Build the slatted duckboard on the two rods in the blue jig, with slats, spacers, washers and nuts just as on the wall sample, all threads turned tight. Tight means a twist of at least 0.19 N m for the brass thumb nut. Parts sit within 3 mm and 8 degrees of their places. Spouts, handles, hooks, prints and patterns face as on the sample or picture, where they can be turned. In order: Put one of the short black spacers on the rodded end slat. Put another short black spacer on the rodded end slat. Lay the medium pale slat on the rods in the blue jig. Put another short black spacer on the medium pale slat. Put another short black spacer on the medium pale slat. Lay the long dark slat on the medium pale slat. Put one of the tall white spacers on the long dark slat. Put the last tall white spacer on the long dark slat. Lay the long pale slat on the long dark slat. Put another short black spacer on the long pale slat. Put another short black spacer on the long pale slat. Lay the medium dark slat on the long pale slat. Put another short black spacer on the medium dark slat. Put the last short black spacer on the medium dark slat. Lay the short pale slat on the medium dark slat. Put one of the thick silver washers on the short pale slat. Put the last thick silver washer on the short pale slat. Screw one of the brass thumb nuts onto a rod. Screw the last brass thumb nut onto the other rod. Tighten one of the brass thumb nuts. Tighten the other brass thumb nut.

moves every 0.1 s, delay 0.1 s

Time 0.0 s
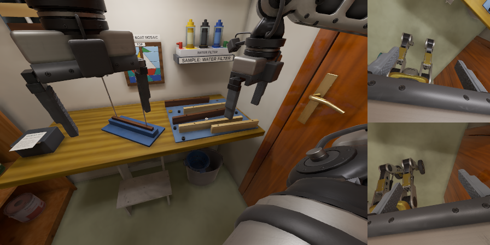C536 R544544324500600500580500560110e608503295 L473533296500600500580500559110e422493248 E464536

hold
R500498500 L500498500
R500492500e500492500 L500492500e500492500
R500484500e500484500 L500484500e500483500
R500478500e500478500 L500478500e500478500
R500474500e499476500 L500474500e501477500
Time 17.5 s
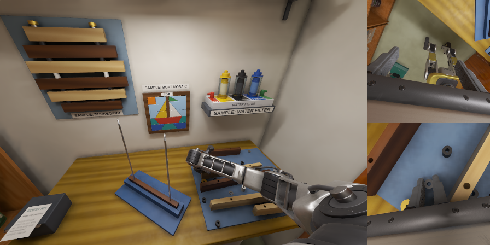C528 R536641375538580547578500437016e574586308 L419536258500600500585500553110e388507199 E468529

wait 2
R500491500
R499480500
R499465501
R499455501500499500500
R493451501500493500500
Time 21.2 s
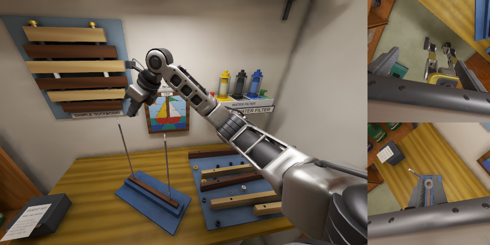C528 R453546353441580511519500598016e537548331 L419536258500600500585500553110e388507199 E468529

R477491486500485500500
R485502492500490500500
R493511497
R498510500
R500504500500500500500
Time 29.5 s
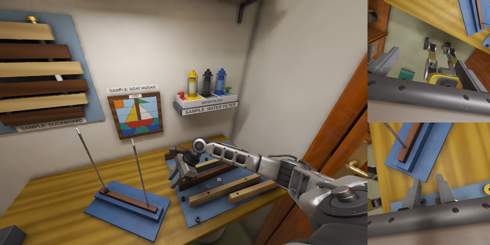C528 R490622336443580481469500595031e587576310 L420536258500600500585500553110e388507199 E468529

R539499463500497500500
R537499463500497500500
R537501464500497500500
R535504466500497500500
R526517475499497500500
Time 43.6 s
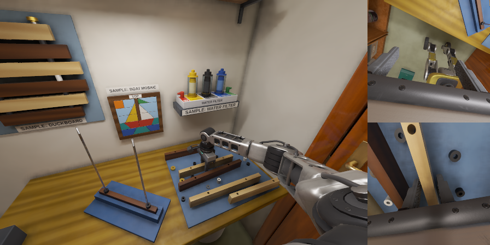C528 R532639373500600500463500593017e578570319 L419536258500600500585500553110e388508199 E468529

R500500500500500500500
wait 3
R500491500
R500480500
R499464501
R498452499
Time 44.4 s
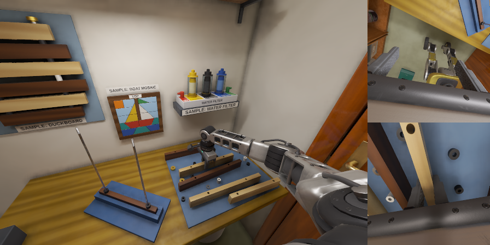C528 R532634373500600500463500593018e580567320 L419536258500600500585500553110e388508199 E468529

R494447495500503500500
R487449489500507500500
R480452484499510500500
R475455480499512500500e493489508
R471457479500513500500
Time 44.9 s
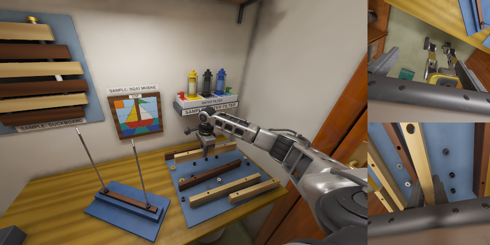C528 R526607368500600500474500597018e580560323 L419536258500600500585500553110e388508199 E468529

R470458479500513500500e485489510
R469459479499513500500e484481512
R470463481499511500500e485476512
R481477489500507500500e489484508
R494492496e495494503
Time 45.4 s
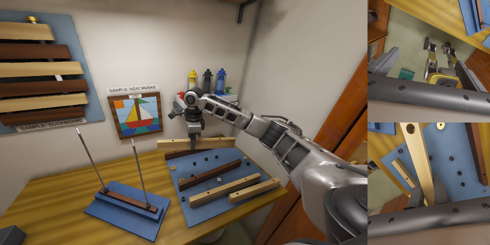C528 R510586358500600500496500600018e573551328 L420536258500600500585500553110e388507199 E468529

hold
hold
hold
hold
B500500505
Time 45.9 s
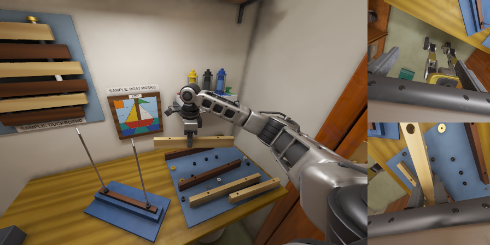C528 R510585357500600500497500600018e573551328 L420536258500600500585500553110e388507199 E468529

B500500519
R499499500 B500500538
L499500499 B500500552
R498499499 L499500498 B500500555
B500500549
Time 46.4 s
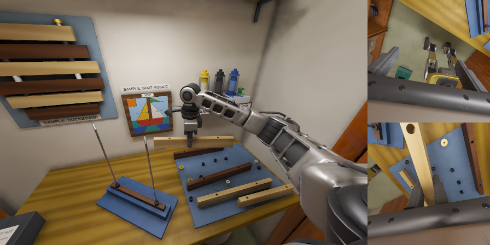C528 R510585357500600500497500600018e570551329 L419536258500600500585500553110e388508197 E468529

B500500535
B500500516
R502500501 L501500502
hold
hold
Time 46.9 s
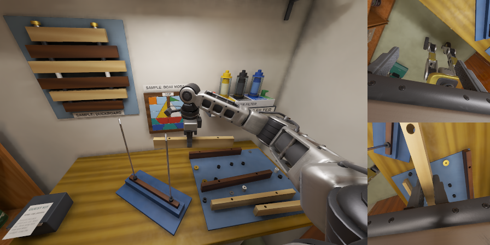C528 R510585357500600500497500600018e573551328 L420536258500600500585500553110e388507199 E468529

hold
hold
hold
R486483492500505500500e491488505
R471467484500510500500e480473510
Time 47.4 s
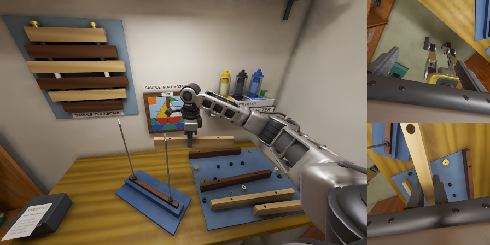C528 R510585357500600500498500600018e571549329 L420536258500600500585500553110e388507199 E468529

R464459481500512500500e473464511
R465460481500512500500e473463508 Le500500501
R466460483500512500500e471461505
R465461484500512500500e471458501
R463461485500512501500e469456497
